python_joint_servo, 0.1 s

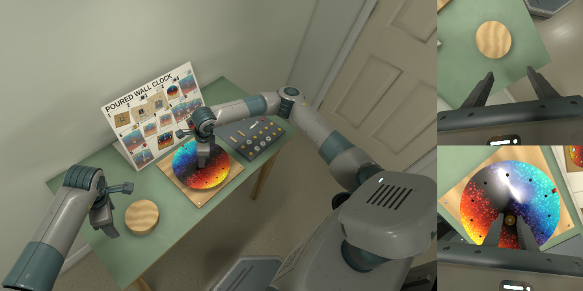R joints 79 30 -82 101 -99 95 24, 600 -118 41, 0 0 -100, 72 -69 0, 32. L joints 106 49 -102 106 -80 87 -60, 586 286 155, 0 0 -100, -90 44 0, 80. Torso joints 649. Base. Camera 198 318 980, 35 -47 -81, -73 -68 8
right.servo_j([1.374, 0.518, -1.424, 1.765, -1.734, 1.650, 0.423])
right.gripper.move(0.032)
left.servo_j([1.848, 0.864, -1.786, 1.854, -1.403, 1.516, -1.055])
left.gripper.move(0.080)
torso.move(0.649)
base.move(0.000, 0.000, 0.000)

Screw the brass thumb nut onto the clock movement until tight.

right.servo_j([1.396, 0.519, -1.459, 1.760, -1.719, 1.622, -0.169])
left.servo_j([1.844, 0.864, -1.788, 1.855, -1.406, 1.512, -1.055])
torso.move(0.652)
